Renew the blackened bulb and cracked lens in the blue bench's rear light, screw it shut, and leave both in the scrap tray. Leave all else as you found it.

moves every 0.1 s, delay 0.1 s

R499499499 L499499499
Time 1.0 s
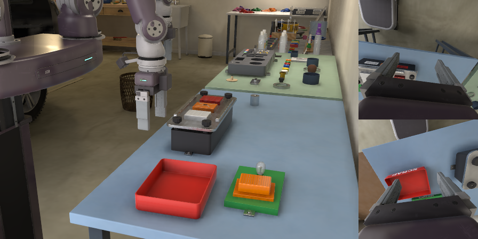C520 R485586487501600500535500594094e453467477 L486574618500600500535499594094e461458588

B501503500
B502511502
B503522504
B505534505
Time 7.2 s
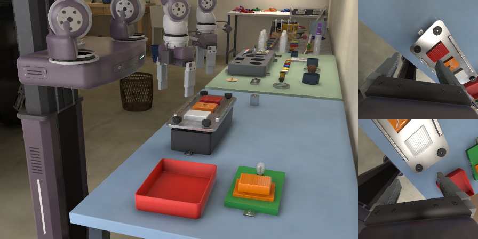C520 R499579530500600500572500431094e467459524 L525579602500600501528501404094e492459604

R499518500e499519500 L499518500e499519500
R499518500e499519500 L499518500e499519500
R499515500e496517499 L499514500e496517501
Re495510499 L499507499e495510501
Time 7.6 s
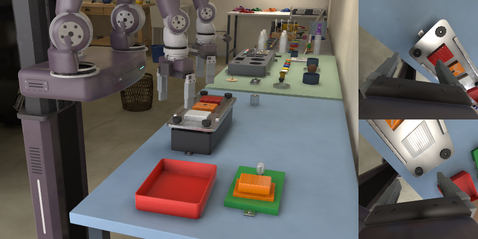C520 R499587530500600500572500431094e467467524 L524587602500600501528501404094e492467604

hold
hold
hold
hold
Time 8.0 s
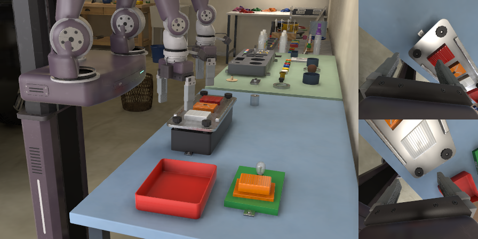C520 R499588530500600500572500431094e466470524 L524588602500600500528501404094e491470604

R501505500500501500460 L499505502499500499460
R503511500500501500460 L498510503499501499460
R503516500500500500460 L498516503500501500460
R502519500500500499486 L499519502500500500485
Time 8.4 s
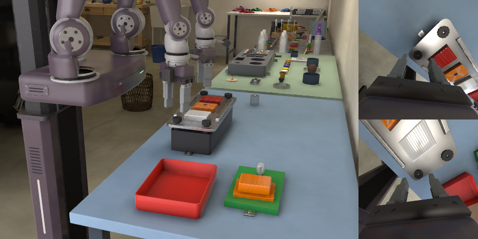C520 R500592530500600500572500430048e468471524 L524591603500600500527499404054e493471605

R500519500 L500518500
R499516500 L499515499
R498510500 L498510500
R498505500 L499505500
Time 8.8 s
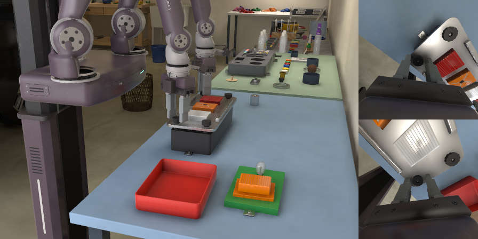C520 R501599530500600500572500430040e475477525 L524599603500600500527500404040e499476605

R499502500
R499500500500500500460 L499500500500500500460
hold
hold
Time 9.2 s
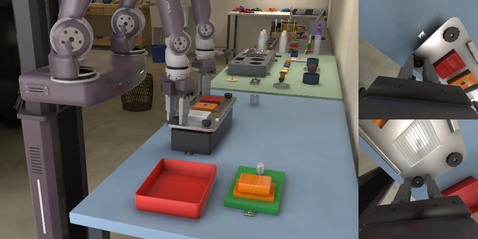C520 R501601531500600500572500430040e476478526 L524600603500600499527499404026e500477605

hold
hold
hold
hold
hold
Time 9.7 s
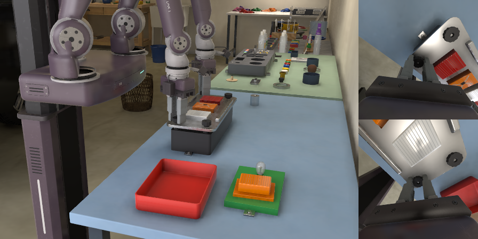C520 R500600531500600500572500430025e476478526 L524600603500600499527499404026e500477605

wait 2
R500499500500476500500 L499499500501475500500
R500499500500451500500 L499499500501450500500
R500499500501442500500 L499499500500442500500
R500499500501441500500 L499499500500442500500
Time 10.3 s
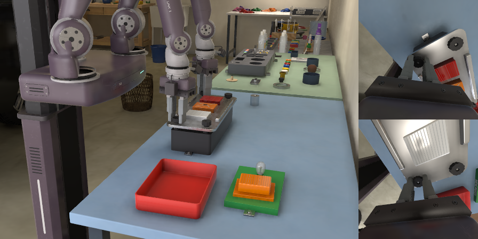C520 R500600531500600500592500460025e476478526 L524600603500600500560499420026e500477605

R500499500501441500500 L500499500500441500500
R500499500501441500500 L500499500500441501500
R500499500501440500500 L500499500500441501500
R500499500501440500500 L500499500500441501500
